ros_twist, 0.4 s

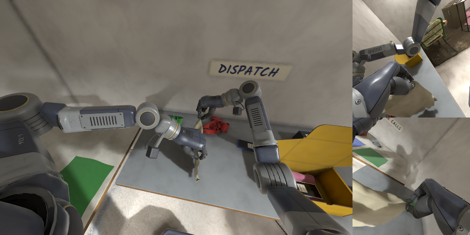R 593 -18 270, 5 29 -95, 15 94 30, 0, tips 14 33 124, 17 47 124, 7 45 62, -10 43 56, -22 42 51. L 370 -15 269, 2 -24 -97, -6 97 -24, 0, tips 15 -47 123, 16 -62 125, 7 -45 63, -10 -43 56, -22 -42 51. Base. Head 10 42. Camera 117 15 684, 73 13 -67, 17 -98 0

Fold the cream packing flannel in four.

right_twist: {linear: {x: 0.000, y: 0.090, z: 0.061}, angular: {x: 0.12, y: -0.03, z: -0.04}}
right_gripper: {position: 0.000}
right_thumb: {thumb_x: 0.000, thumb_y: 0.000, thumb_z: 0.000}
right_index: {index_x: 0.000, index_y: 0.000, index_z: 0.000}
right_middle: {middle_x: 0.000, middle_y: 0.000, middle_z: 0.000}
right_ring: {ring_x: 0.000, ring_y: 0.000, ring_z: 0.000}
right_little: {little_x: 0.000, little_y: 0.000, little_z: 0.000}
left_twist: {linear: {x: 0.001, y: 0.089, z: 0.059}, angular: {x: 0.00, y: 0.00, z: 0.00}}
left_gripper: {position: 0.000}
left_thumb: {thumb_x: 0.000, thumb_y: 0.000, thumb_z: 0.000}
left_index: {index_x: 0.000, index_y: 0.000, index_z: 0.000}
left_middle: {middle_x: 0.000, middle_y: 0.000, middle_z: 0.000}
left_ring: {ring_x: 0.000, ring_y: 0.000, ring_z: 0.000}
left_little: {little_x: 0.000, little_y: 0.000, little_z: 0.000}
cmd_vel: {linear: {x: 0.000, y: 0.000}, angular: {z: 0.000}}
head: {pan: 0.00, tilt: 0.00}
